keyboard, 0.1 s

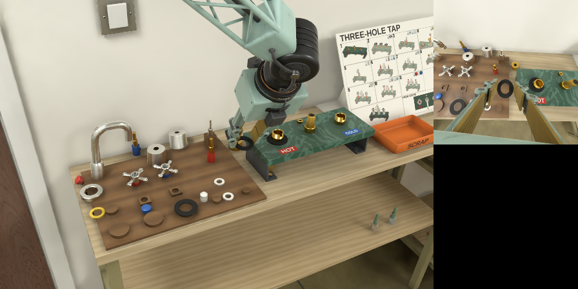R 71 588 876, -19 85 49, 94 2 33, 49. Camera 720, 0 57 82, 100 -1 0

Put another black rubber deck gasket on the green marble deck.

> d20 r5 w11 i1 e4 x3
